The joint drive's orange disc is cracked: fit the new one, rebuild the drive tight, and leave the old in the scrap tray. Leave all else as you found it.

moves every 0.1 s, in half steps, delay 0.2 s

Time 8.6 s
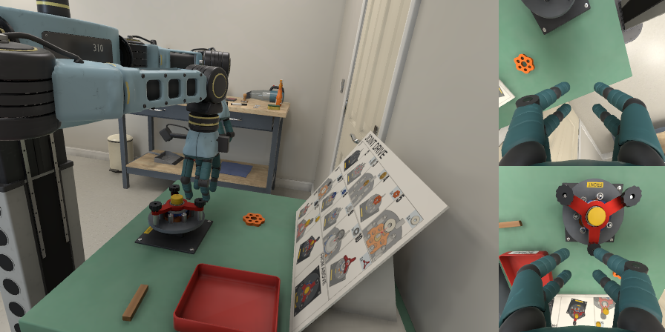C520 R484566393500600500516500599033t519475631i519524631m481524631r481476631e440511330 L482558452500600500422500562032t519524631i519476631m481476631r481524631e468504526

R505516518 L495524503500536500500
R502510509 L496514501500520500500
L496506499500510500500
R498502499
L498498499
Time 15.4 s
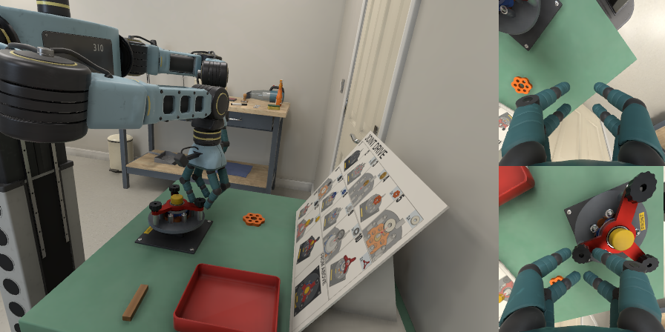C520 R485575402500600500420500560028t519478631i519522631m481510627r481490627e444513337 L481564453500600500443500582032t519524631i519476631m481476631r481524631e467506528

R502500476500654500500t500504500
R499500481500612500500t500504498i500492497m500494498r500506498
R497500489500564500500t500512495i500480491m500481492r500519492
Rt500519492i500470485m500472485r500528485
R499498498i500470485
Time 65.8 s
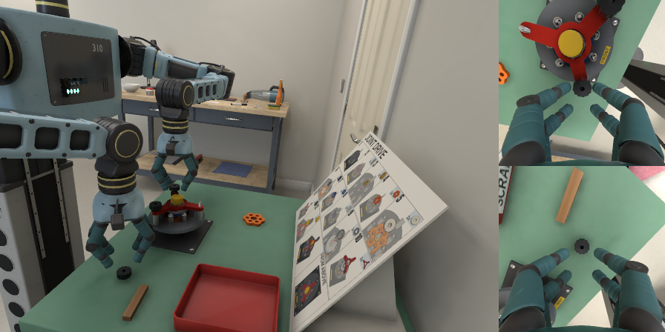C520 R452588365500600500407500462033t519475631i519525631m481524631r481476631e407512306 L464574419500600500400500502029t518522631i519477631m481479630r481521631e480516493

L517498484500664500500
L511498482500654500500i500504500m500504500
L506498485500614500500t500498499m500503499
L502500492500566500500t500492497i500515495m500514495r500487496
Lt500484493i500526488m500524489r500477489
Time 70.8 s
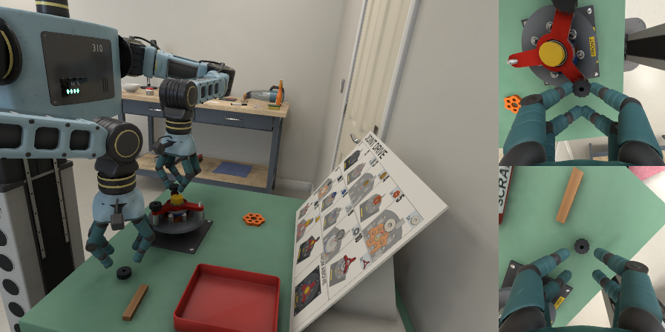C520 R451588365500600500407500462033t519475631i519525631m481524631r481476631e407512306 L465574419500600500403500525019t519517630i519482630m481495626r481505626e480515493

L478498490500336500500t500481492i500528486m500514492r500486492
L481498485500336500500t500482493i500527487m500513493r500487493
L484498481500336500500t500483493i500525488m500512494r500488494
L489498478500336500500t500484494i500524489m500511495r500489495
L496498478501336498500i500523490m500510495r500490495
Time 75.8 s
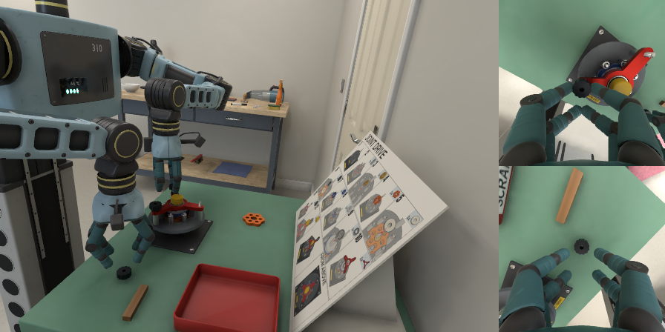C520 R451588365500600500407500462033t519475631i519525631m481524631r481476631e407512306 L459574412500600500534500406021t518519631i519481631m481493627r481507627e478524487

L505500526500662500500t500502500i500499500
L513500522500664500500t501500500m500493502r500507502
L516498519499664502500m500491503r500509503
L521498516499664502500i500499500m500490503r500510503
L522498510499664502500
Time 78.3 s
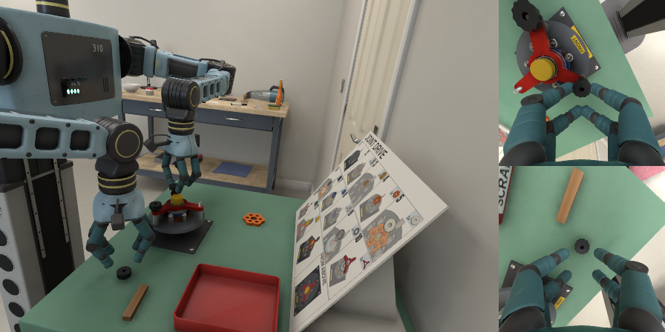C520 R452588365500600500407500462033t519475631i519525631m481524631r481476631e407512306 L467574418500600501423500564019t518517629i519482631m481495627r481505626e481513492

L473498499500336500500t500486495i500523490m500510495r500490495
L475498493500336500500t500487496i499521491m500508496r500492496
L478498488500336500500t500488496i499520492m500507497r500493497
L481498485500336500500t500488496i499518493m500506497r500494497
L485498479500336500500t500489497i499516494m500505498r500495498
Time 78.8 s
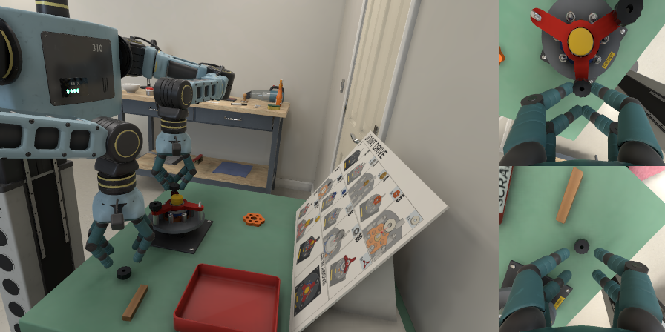C520 R451588365500600500407500462033t519475631i519525631m481524631r481476631e407512306 L462574418500600500408500460019t518518630i519482631m481495627r481506627e480517493

L489500478501336498500t500490497i499515494m500504498r500496498
L496498476501336498500t500491497i499514495m500503499r500497499
L502500478501336498500t501492498i499512496m500501500r500499500
L502498484498384499500t500496499i500506498
L501500498498470499500t500499500i500501500m500501500r500499500
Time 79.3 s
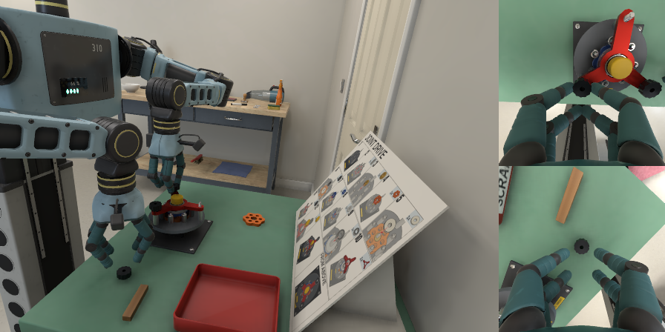C520 R451588365500600500407500462033t519475631i519525631m481524631r481476631e407512306 L459574414499600500495500400020t518518631i519482631m481494627r481506627e479522488

L497500512500552500500t500502500i500498500m500498500r500502500
L495500519500604500500t500504500i500496500m500496500r500504500
L498500524500624500500t500504500m500496500r500504500
L500498523500630500500t500503500i500497500
L504498522500632500500t500501500i500499500m500491502r500508502
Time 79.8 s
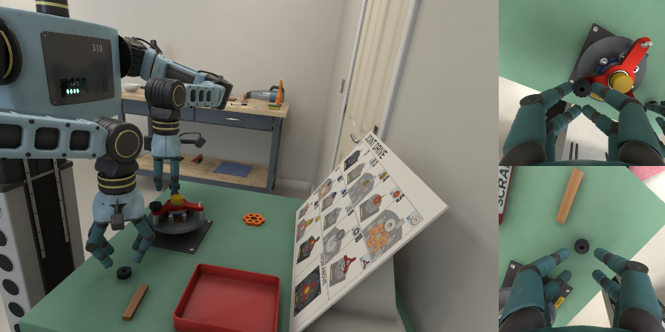C520 R452588365500600500407500462033t519475631i519525631m481524631r481476631e407512306 L459574413500600500516500401025t518521631i519480631m481492628r481508628e479523487

L509498521500632500500m500490502r500510502
L508500517500610500500m500490502r500510502
L505500512500572500500m500493502r500507502
hold
hold
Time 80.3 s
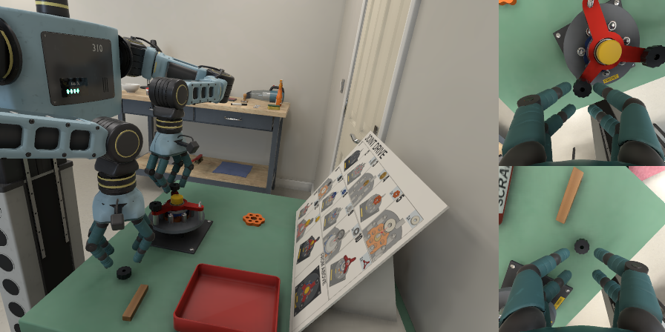C520 R452588365500600500407500462033t519475631i519525631m481524631r481476631e407512306 L460574417500600500435500424029t518523631i519477631m481482630r481518630e480519491

L498498501m500498500r500502500
Lr500501500
Lm500499500
hold
hold
L498500501
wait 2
Lt500495500i500505500m500505500r500496500
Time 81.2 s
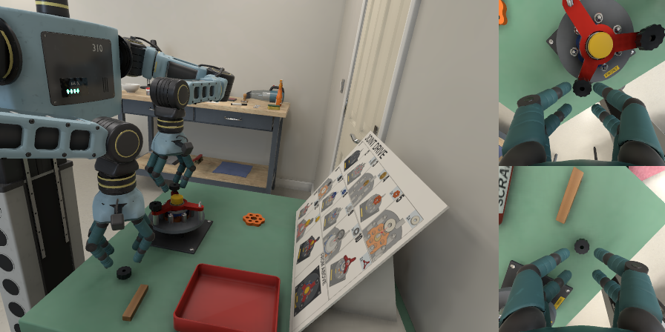C520 R452588365500600500407500462033t519475631i519525631m481524631r481476631e407512306 L461574418500600500424500435029t518523631i519477631m481477631r481523631e480518492

hold
L499500502t500495500i500505500m500505500r500496500
Lt501500500i500502500m500505500r500496500
Li500500499m500505500r500496500
Lr500496500
Lt500496499i500505499m500503499r500498499
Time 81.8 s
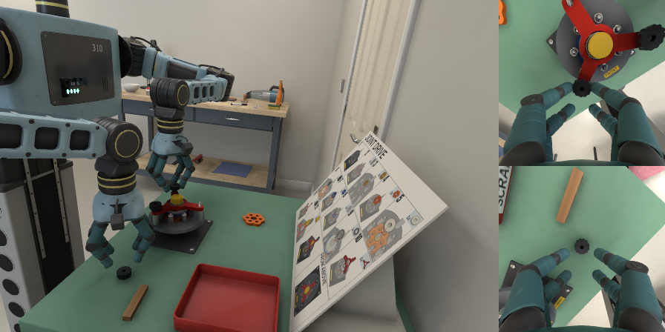C520 R452588365500600500407500462033t519475631i519525631m481524631r481476631e407512306 L461574418500600500424500435023t519520631i519481631m481483631r481518631e480518492

Lt500493498i500510497m500506497r500494497
Lt499490497i500515496m500510496r500490496
Lm500509496
L494500498500474500500t500491497i500514495
L490500491500428500500
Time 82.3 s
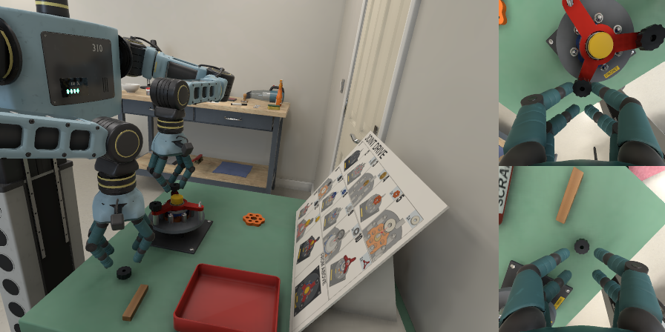C520 R452588365500600500407500462033t519475631i519525631m481524631r481476631e407512306 L461574418500600500424500435020t519519631i519482631m481491628r481510628e480518492

L488498484500382500500
L489498480500354500500
L494498478500342500500
L499500475500338500500
L504500476500336500500
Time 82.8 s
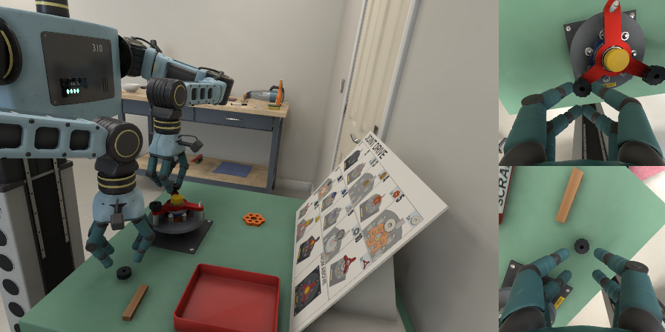C520 R451588365500600500407500462033t519475631i519525631m481524631r481476631e407512306 L459574415499600500474500403020t519518631i519482631m481494627r481507627e479521489

L510500478501336498500
L510500484501364498500
L506500491499410498500
L502498499
L499494502
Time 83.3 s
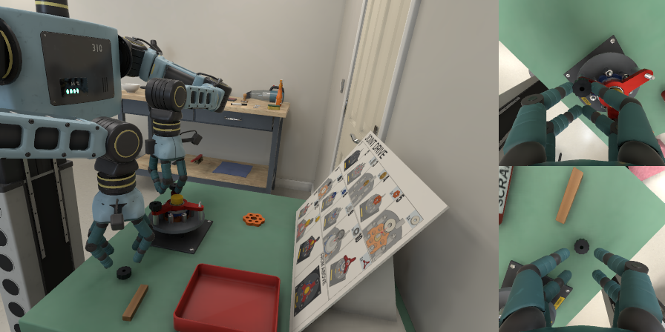C520 R451588365500600500407500462033t519475631i519525631m481524631r481476631e407512306 L460574411500600500571500430020t519518631i519482631m481494627r481507627e478526485

L499490502
L499486502500500500500
L499482502
L499478502
L497480503
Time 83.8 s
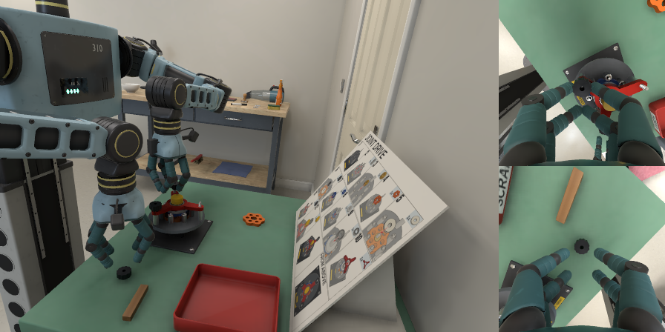C520 R452588365500600500407500462033t519475631i519525631m481524631r481476631e407512306 L461573410500600499579500439020t519518631i519482631m481494627r481507627e478526485

L497486503
hold
L499496502
hold
hold
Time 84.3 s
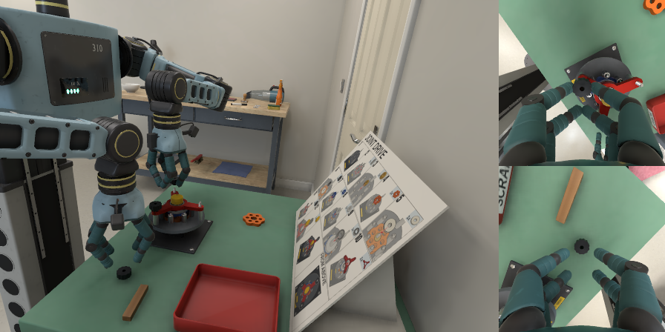C520 R452588365500600500407500462033t519475631i519525631m481524631r481476631e407512306 L461570410500600500579500439020t519518631i519482631m481494627r481507627e478525484

R499476504 L497490518500494500500
R500450508 L493484540500484500500e503488536
R503414526500502500500 L488492575500466500500e500482570
R508392548500504500500 L484510605500450500500e491490603
R516388585 L486546622502438501500
R523400616500504500500 L488578623501432502500
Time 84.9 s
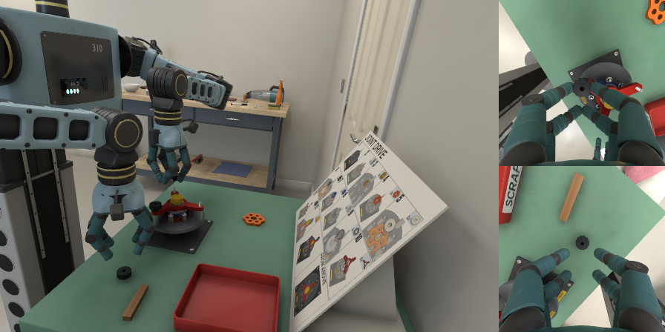C520 R452582366500600500407500463033t519476631i519525631m481524631r481476631e407510306 L460568415500600499583499444020t519518631i519482631m481494627r481507627e478524489

R526438635499504502500 L491604601501430502500
R526478633499506502500e625496590 L495614573501432502500
R517512606e594508575 L499600543502444501500
R510530569e558512553 L498578522502460499500e471538523
R503530534 L498552508501478498500e480532511
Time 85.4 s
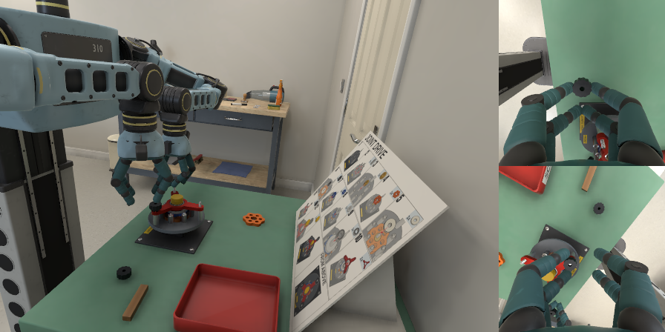C520 R456566386500600500406500466033t519476631i519525631m481524631r481476631e426506316 L459583436500600499599500485020t519518631i519482631m481494627r481507627e471528511

R498518514 L498534501i499515494
L498520499500496500500
R498502501501500498500 L498512499
hold
hold
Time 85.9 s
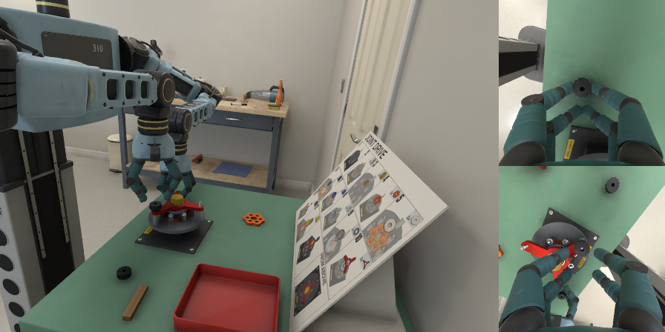C520 R458570395500600500406500467033t519476631i519525631m481524631r481476631e434508323 L459594438500600500600500503020t519518631i519482631m481494627r481507627e467533514

hold
hold
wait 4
R497510497 L498500501t500496499i499507498m500501500r500499500
R497520497500502500500 L498502501t500499500i500499500m500499500r500499500
R497526497 Lt500502500i500498500m500498500r500502500
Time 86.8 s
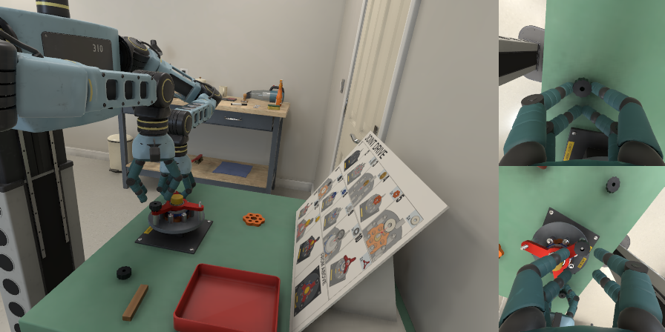C520 R458570395500600500406500467033t519476631i519525631m481524631r481476631e434508323 L459595438499600500600501504020t519518631i519482631m481494627r481507627e467534514

R498526499t500505500i500495500m500496500r500504500 Lt500504500i500496500m500496500r500504500
R498518499 L498498499t500507500i500495500m500489502r500511502
R498510499500492500500t500505500i500495500m500496500 L500494500t500507500i500494500m500487503r500513503
R491504495500450500500t500505500i500495500m500496500r500504500 L500484500t500507500i500495500m500488503r500512503
R484500491500402500500t500499500i500496500m500496500 L498474499t500501500i500498500m500491502
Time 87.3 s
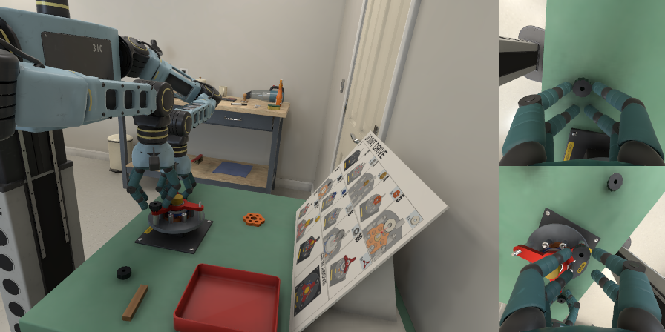C520 R458575394500600500405500468025t519479631i519521631m481521631r481479631e434510323 L459595438499600500600501504029t519524631i519478631m481487628r481513628e467534514

R481500487500364500500t500501500i500499500m500499500r500499500 L498462499t500498500r500505501
R480500480500346500500t500509497i500488496m500489497r500510497 L498454499i500501500
R485500477500340500500t500518493i500477490m500479490r500521491e484482483 L505448503500502500500
R490500477500336500500t500523490i500470484m500472485r500529485e485478486 L517440507500508500500
R495498474500336500500m500479488r500522488 L537422516500516500500m500499500r500501500
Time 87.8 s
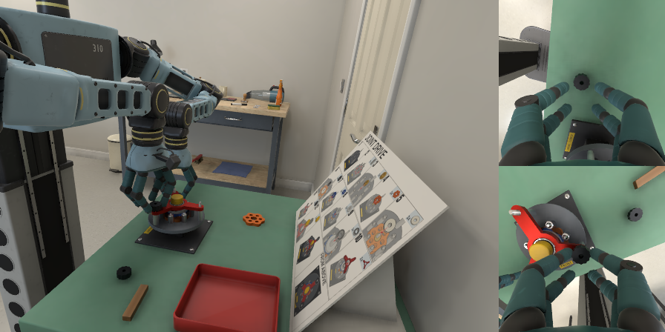C520 R456575392500600500450500413021t519481631i519518631m481514630r481485630e432509321 L459589438500600500600500504034t519525631i519475631m481477631r481523631e468532514

R499498475500336500500t499523490i500470484m500484491r500517491 L556404523501522498500
R505498474500336500500 L569396527500528500500
R508498477500336500500r500516491 L573402530500528500500
R514498479500336500500 L566426526500524500500
R517498484500336500500e499486498 L553452520500518500500
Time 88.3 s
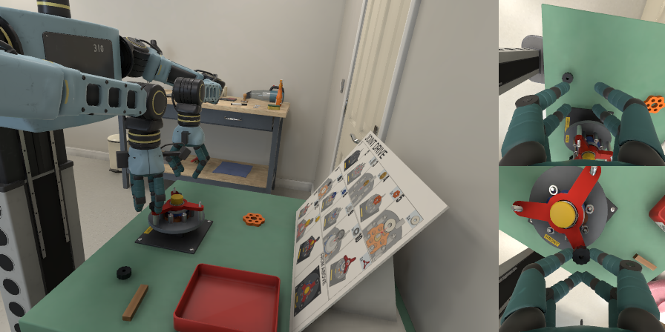C520 R456575388500600500556500417019t519482630i519517631m481505626r481495626e429506318 L468573442500600499600500491033t519525631i519475631m481476631r481524631e469524518

R520498487500338500500e505484503 L532476511
R521498493498338499500e511486507
R521498497500336500500t500521491r500515491e511488511 L502496499502502499500
R520498501500352500500t500516494i500477490m500488494r500511494e514492510
R509498498500434500500t500505498i500492497m500496498r500504498e505496505 L499500498
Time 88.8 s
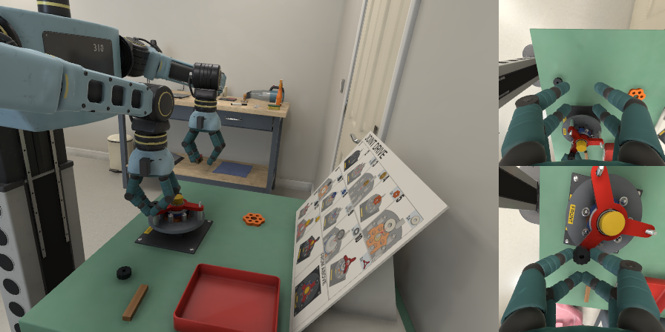C520 R460575386500600500599500513019t519483630i519517631m481505626r481495626e429503318 L477565446499600499598501481033t519525631i519475631m481476631r481524631e469518521

R496498493501532498500t500498500i500501500m500501500r500499500e495502495
R484498490499610498500t500496500i500503500m500503500r500497500
R478498490500648500500t500495500i500503500m500504500r500496500
R474500497500660500500e492504492
R472500505500664500500t500499500m500507502r500493502
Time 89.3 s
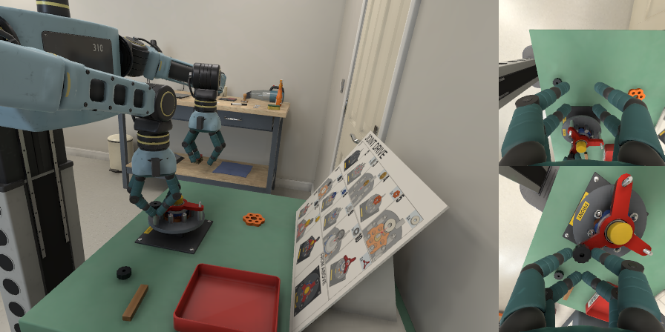C520 R461575386500600500597500525025t519480631i519520631m481508626r481492627e429503318 L477565445500600500598500481033t519525631i519475631m481476631r481524631e469518521

R474498512500664500500i500501500m500510503r500490503
R477498517500664500500i500501500m500511504r500490504 L498498501
R482500520500664500500t499500501m500509503r500492503
R486500521500664500500r500494502
R491500525500664500500
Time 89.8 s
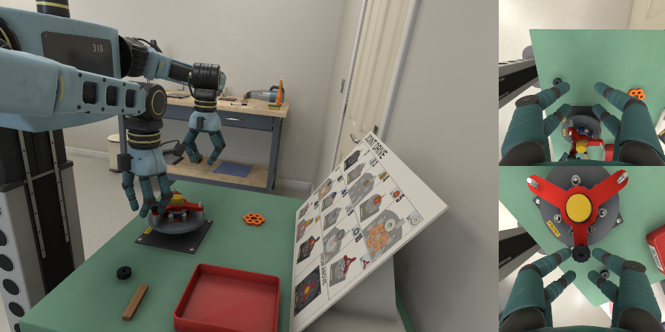C520 R456575387500600500565500424029t519478631i519522631m481518630r481482630e428504317 L477565445500600500598500481033t519525631i519475631m481476631r481524631e469518521

R495498526500664500500m500502501e517512515
R503500526500664500500e520512520
R508500525500664500500t500505500i500495500m500496500r500505500e518512517
R513500520500664500500m500495500r500505500e516514517
R516500517500656500500t500502500i500497500m500498500r500502500
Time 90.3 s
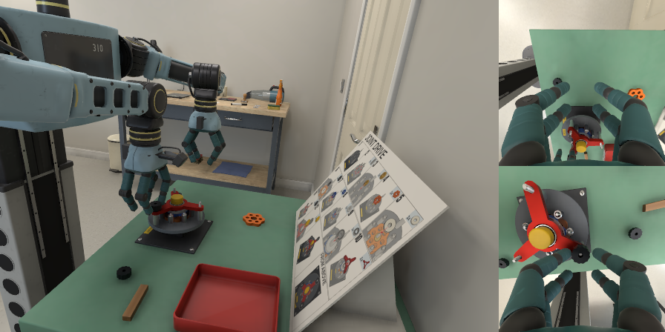C520 R455575392500600500461500408029t518478632i519523631m481523631r481478631e431508320 L477565445500600500598500481033t519525631i519475631m481476631r481524631e469518521

R511498511500614500500t500505498i500493498m500493498r500506498
Rt500513495i500482493m500483493r500517493
R499498502501526498500t500519491i500472486m500474487r500526487
Rt500516493i500476489m500481491r500519491
Rt500514494i500479490m500492496r500507496
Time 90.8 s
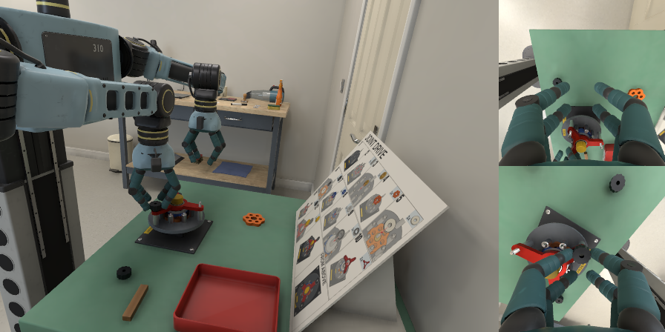C520 R458575394499600500406499466021t518482631i519518631m481510628r481490628e434510323 L477565445500600500598500481033t519525631i519475631m481476631r481524631e469518521

Rt500512495i500480491m500494497r500505497
hold
Rt500513495r500507497
Rt500516494i500477489m500490495r500510495
Rt501517493i500475488m500488494r500512494 L496500499
Rt501520492i500472486m500486493r500514493
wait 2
Rt500518493i500473488m500487494r500513494
Lt500506502i500494502m500494502r500506502
Lt500519504i500481504m500480504r500520504
Lt500533502i500467502m500467502r500533502
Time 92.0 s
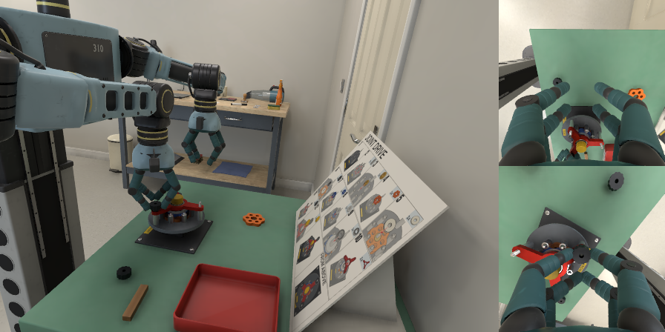C520 R458575394500600500406500467019t519482630i519518630m481505626r481494626e433510322 L477565445500600500598500481033t519525631i519475631m481476631r481524631e470519521

Lt500533499i500464499m500464499r500536499
Lt500524496i500473496r500526496
Lm500485497
Rm500488493r500512493 Lr500506498
Rm500489493r500511493 Li500498499
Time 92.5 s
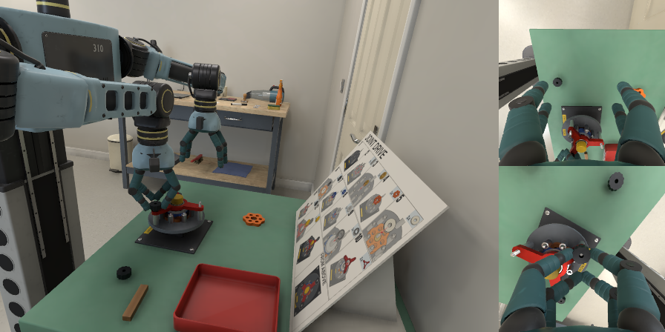C520 R458575394500600500406500467019t519482630i519517631m481505627r481494627e433510322 L477565445500600500598500481105t519561633i519440633m481440633r481560633e470519521

R496496499500492500500t500516494i500476488m500491494r500509494 Lt500495500i500506500m500505499r500494500
R491496495500452500500t500513496i500481492m500495497r500505497 Lt500487500i500512500m500512499r500488500
R484496491500404500500t499511497i500484493m500498499r500502499 L498500499i500512500
R481496487500364500500i500485494r500502500 Lt500488500i500511500m500511500r500489500
R480498482498344499500t499510497i501486495m500499500r500501500 L498502499t500488499i500511500m500512500r500489500
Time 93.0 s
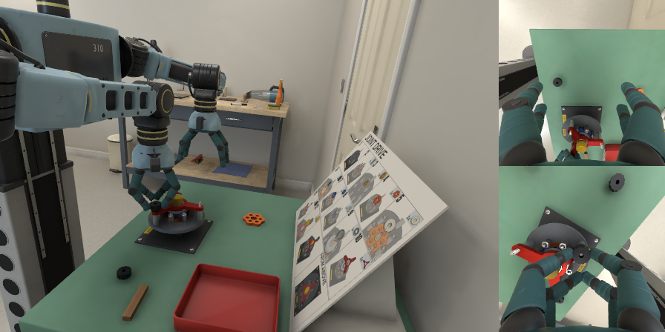C520 R458575394500600500408500462020t519482631i519518631m481506626r481494626e433510322 L477565445500600500598500481105t519560631i519439631m481439632r481561632e470519521

R483498479498338499500t500509497i501488495m500500501r500501500e484482481 L498504501t500488493i500511497m500512496r500489498
R488498476500336500500t500508498i501490496m500502501r500498501e485478486 Lt500487488i500511493m500511492r500489493
R495498474500338500500t500507498i501492497m500504501r500496501 L496504501t500484483i500513486m500515485r500488487
R501498473500336500500t500505499i501493498m500505502r500495502 L496504499t500487487i500516483m500515484r500484483
R507498475500336500500i501494498m500505502r500495502 L496504499t500495494i500513486m500512487r500487486
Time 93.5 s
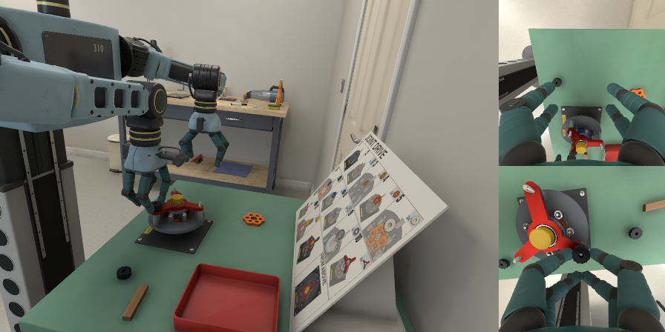C520 R455575391500600500482500402021t519481631i519518631m481507628r481493627e431507319 L477566445500600500598500481068t519540625i519456629m481457628r481544630e469519521

R511498476500336500500t500506498i501492497m500501500r500498500 L498504499t500497497i500505494m500505494r500495494
R515498481500336500500t500507498i501490497m500499499r500501500 L498504499i500503496m500503496r500497495
R519498484500338500500i501491497e500486500 L498504499t500496498i500503500m500504500r500497500
R521498491500336500500t499508498i501487496m500496499r500504499e505484503 L498504499t500500499i500501498m500501499r500498498
R522498496500336500500t499508497i501486495m500496498r500504498e510484509 L496504499t500496498i500507497m500507497r500493497
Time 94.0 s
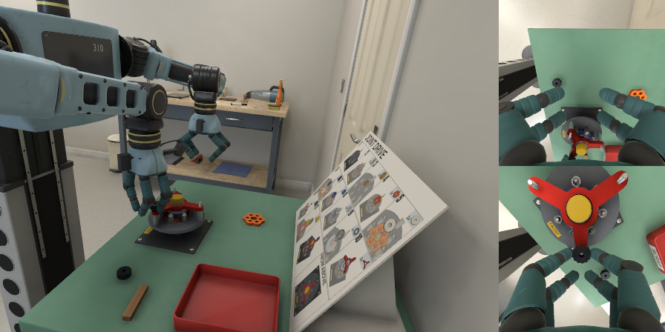C520 R457575386500600500580500440022t519481631i519519631m481511629r481488629e428505317 L477567445500600500598500481040t519528613i519471614m481472613r481529614e469519521

R522498502500336500500t499507498i501488496m500498499r500502499 L496504499t500501500i500500499m500499499r500500499
R520498503500354500500t500504498i501492497m500501500r500499500 L496504499i500499500
R508498500501436498500t500501500i500497499 L498504499
R495498495501532498500t500499500i500501500m500502501r500498501 L498504499r500502500
R482498491501608498500t500497500i500503500m500504501r500496501 L498504499
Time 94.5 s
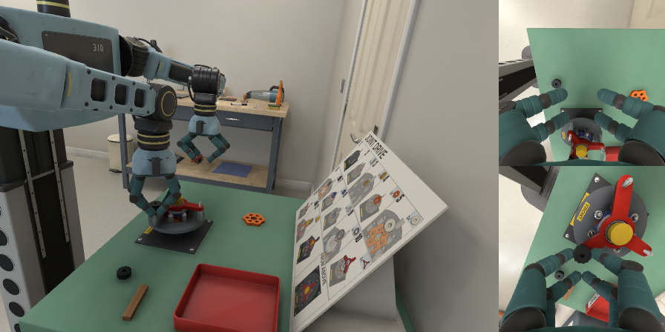C520 R461575386499600500590501544021t518482631i519520631m481508627r481492628e430502318 L477568445500600500598500481035t518526611i519475611m481475611r481526612e469519521

R475498493500646500500t500495500i500505500m500506501r500494501e489504489 L498504499
R473500499500658500500i500504500e493502494 L498504499
R474500505500662500500i500502500m500506501r500494501
R476500512500664500500i500499500m500507502r500494502 L498502499
R477500517500664500500m500507502r500494502 L498502499
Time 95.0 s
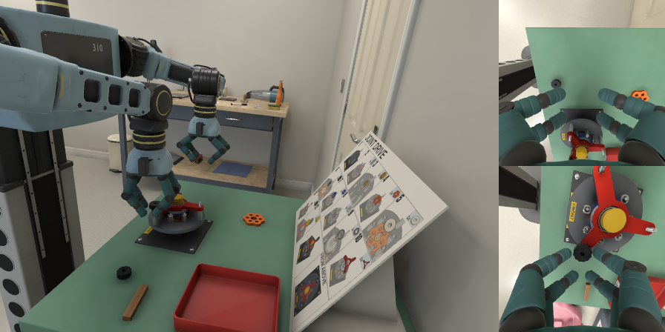C520 R459574385500600500600500492030t519477631i519524631m481513629r481486629e428503317 L477569445500600500598500481038t519527612i519473612m481473611r481527612e469520521

R480498520500664500500r500494502
R486498523500664500500t500501500m500504501r500496501
R491498525500664500500e515512512
R497500526500664500500e518514517
R503500526500664500500r500499500e519510515
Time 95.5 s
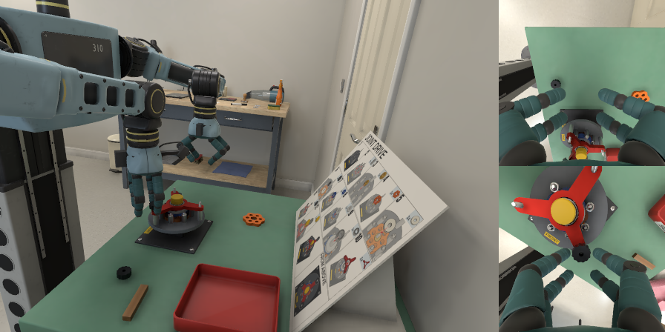C520 R455574388500600500537500407031t519476631i519523631m481521631r481479631e429506318 L477570445500600500598500481038t519527612i519473612m481473611r481527612e469520521

R508500523500664500500t500505500i500494500m500495500r500505500
R513500520500664500500m500495500
R514498516500648500500t500503500i500497500m500498500r500502500
R504500507500566500500t500505498i500493497m500493498r500507497
R493498496501468498500t500513495i500482492m500483493r500518492
